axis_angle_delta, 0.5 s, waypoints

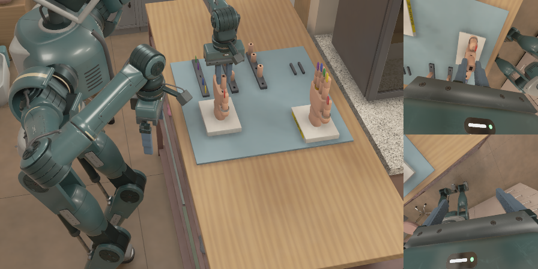R 352 -298 1219, 0 0 -100, 0 -100 0, 110. L 474 85 1082, 0 0 -100, -94 -34 0, 18. Base. Camera 619 -1283 2215, -11 70 -70, 99 15 0

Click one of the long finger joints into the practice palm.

right position: 0.0 0.0 -0.1; rotation: 0.49 0.87 -0.01 0.3
left position: -0.1 0.1 -0.8; rotation: 0.13 0.88 0.46 0.3; gripper: 0.0
base: 0.0 0.0 0.0
